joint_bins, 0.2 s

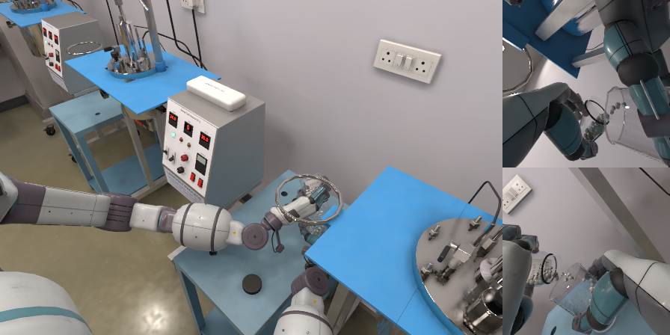R joints 48 34 -39 87 -26 -11 148, 846 -142 732, 53 82 -24, 84 -54 0, 85, tips 21 5 153, 29 110 155, 6 111 154. L joints 65 14 -65 81 -90 -49 65, 867 -96 866, 97 25 2, -17 71 -69, 58, tips 21 -18 153, 30 -95 154, 6 -98 154. Torso joints 420. Camera 229 -436 1579, 53 52 -67, 70 -72 -1

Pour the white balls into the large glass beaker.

128 128 128 128 128 128 128 150 128 128 128 128 128 128 128 128 128 129 129 126 128 126 130 121 94 128 128 128 128 128 128 128 128 128 128
